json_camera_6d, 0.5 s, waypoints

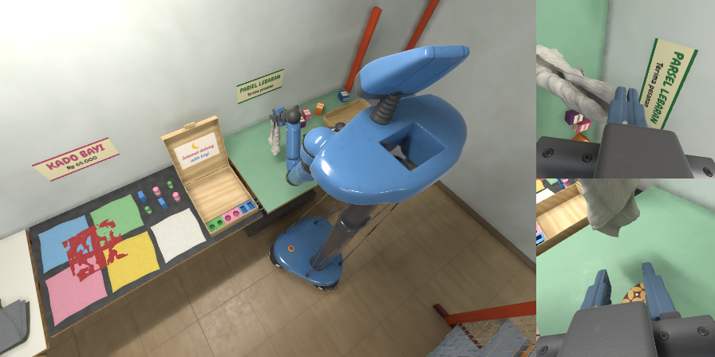R 240 -253 1676, -91 24 35, -1 -84 54, 40. L 23 -348 1471, -45 -20 87, -31 -88 -36, 2. Base. Camera 2323, 5 -54 -84
{"right": {"position": [0.240, -0.253, 1.676], "rotation": [-0.423, -0.488, -0.764, -0.011, -0.840, 0.542], "gripper": 0.040}, "left": {"position": [0.023, -0.348, 1.471], "rotation": [-0.841, 0.429, -0.331, -0.307, -0.881, -0.360], "gripper": 0.002}, "base": [0.000, 0.000, 0.000]}

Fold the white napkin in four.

{"right": {"position": [0.240, -0.253, 1.676], "rotation": [-0.423, -0.488, -0.763, -0.010, -0.840, 0.543], "gripper": 0.040}, "left": {"position": [0.023, -0.348, 1.471], "rotation": [-0.841, 0.428, -0.331, -0.307, -0.881, -0.360], "gripper": 0.000}, "base": [0.000, 0.000, 0.000]}
